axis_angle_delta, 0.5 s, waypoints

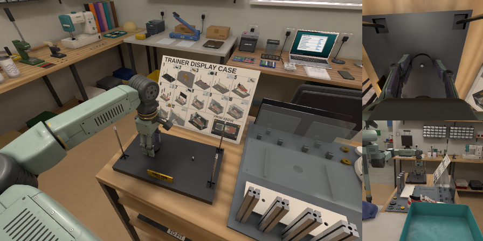R 688 74 43, 0 -1 -100, 90 -44 0, 58. Base. Head -4 40. Camera 241 -5 538, 76 -5 -64, -6 -100 0

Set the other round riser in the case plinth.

position: -0.8 -1.0 8.9; rotation: -0.82 0.53 0.24 0.1
base: 0.0 0.0 0.0
